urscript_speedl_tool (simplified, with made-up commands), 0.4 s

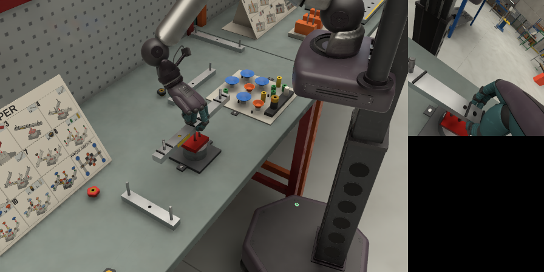R -31 777 959, 1 100 1, 82 0 -58, 25, tips 15 26 124, 23 66 125, 6 66 125, -10 43 56, -22 42 51. Base. Camera 909, 0 65 76, 100 0 0

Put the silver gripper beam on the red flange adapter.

speedl(in_tool([0.001, 0.001, 0.082, 0.01, -0.01, 0.00]), a=5)
rq_move(228)
set_thumb([0.003, 0.000, -0.002])
set_index([0.000, 0.000, 0.000])
set_middle([0.000, 0.000, 0.000])
set_ring([0.000, 0.000, 0.000])
set_little([0.000, 0.000, 0.000])
set_base([0.000, 0.000, 0.000])
